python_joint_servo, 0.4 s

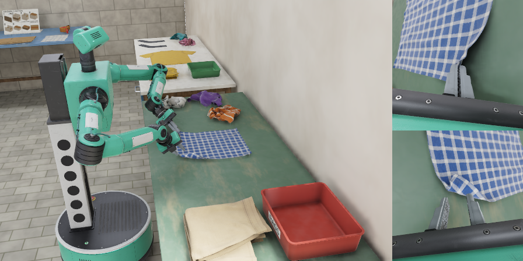R joints 65 90 -82 136 -112 36 -42, 456 -312 61, 52 42 -74, 84 -6 54, 31. L joints 79 28 -104 129 20 -63 17, 480 -45 33, 58 -51 -64, -74 1 -67, 2. Torso joints 546. Base. Camera 289 -1908 968, 14 88 -45, 98 -17 -3
right.servo_j([1.128, 1.576, -1.439, 2.376, -1.956, 0.635, -0.724])
right.gripper.move(0.031)
left.servo_j([1.373, 0.487, -1.819, 2.245, 0.352, -1.106, 0.301])
left.gripper.move(0.002)
torso.move(0.546)
base.move(0.000, 0.000, 0.000)

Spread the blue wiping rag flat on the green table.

right.servo_j([1.188, 1.502, -1.368, 2.335, -1.785, 0.928, -0.607])
left.servo_j([1.372, 0.487, -1.819, 2.245, 0.351, -1.106, 0.301])
left.gripper.move(0.001)
